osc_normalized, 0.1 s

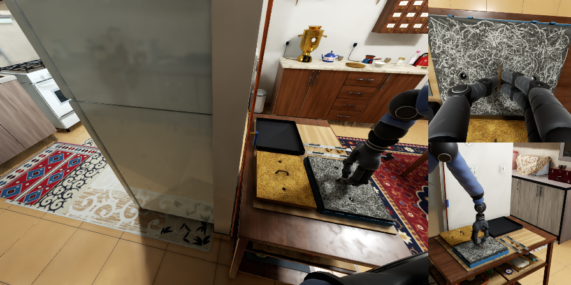R 431 -692 86, 0 1 -100, -91 42 0, 3, tips 0 -13 176, 15 12 178, -15 12 178. Base. Camera 136 -28 654, 75 -16 -64, -22 -98 -1

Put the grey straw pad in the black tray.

[0.022, 0.004, 0.063, 0.000, 0.000, 0.000, 1.00, 0.000, 0.000, 0.000, 0.000, 0.000, 0.000, 0.000, 0.000, 0.000, 0.000, 0.000, 0.000]
